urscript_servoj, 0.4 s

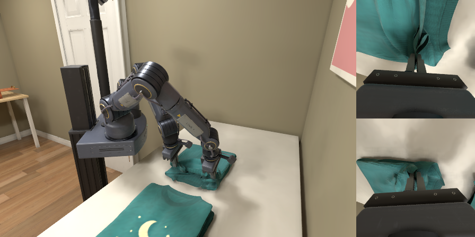R joints 49 48 25 95 -29 31 24, 481 -359 44, 20 28 -94, -54 -77 -34, 6. L joints -68 86 -10 64 -14 58 39, 322 -250 43, 16 22 -96, -56 -79 -27, 5. Torso joints 586. Base. Camera 246 -1077 580, 10 93 -34, 99 -11 -1
servoj([0.8532, 0.8396, 0.4294, 1.6534, -0.5139, 0.5388, 0.4146]) # right
rq_move(241) # right
servoj([-1.1946, 1.5057, -0.1716, 1.1091, -0.2427, 1.0055, 0.6794]) # left
rq_move(243) # left
set_torso([0.586])
set_base([0.000, 0.000, 0.0000])

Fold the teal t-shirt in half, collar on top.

servoj([0.8844, 0.8408, 0.4371, 1.6517, -0.5107, 0.5424, 0.3848]) # right
rq_move(238) # right
servoj([-1.2100, 1.5283, -0.1674, 1.0719, -0.2380, 1.0258, 0.6927]) # left
rq_move(244) # left
